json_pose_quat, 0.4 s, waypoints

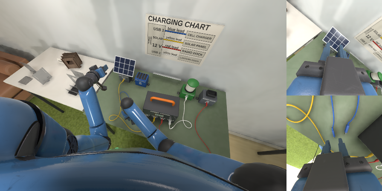R 366 154 64, 0 0 -100, 68 -73 0, 28. L 571 357 339, 92 6 -39, 20 -92 34, 28. Base. Camera 98 13 829, 53 9 -84, 17 -99 0
{"right": {"position": [0.366, 0.154, 0.064], "rotation": [0.000, 0.931, 0.365, 0.000], "gripper": 0.028}, "left": {"position": [0.571, 0.357, 0.339], "rotation": [0.086, 0.815, 0.180, 0.543], "gripper": 0.028}, "base": [0.000, 0.000, 0.000]}

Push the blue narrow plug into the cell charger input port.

{"right": {"position": [0.363, 0.151, 0.014], "rotation": [-0.001, 0.934, 0.358, 0.000]}, "left": {"position": [0.571, 0.356, 0.339], "rotation": [0.085, 0.815, 0.181, 0.544]}}
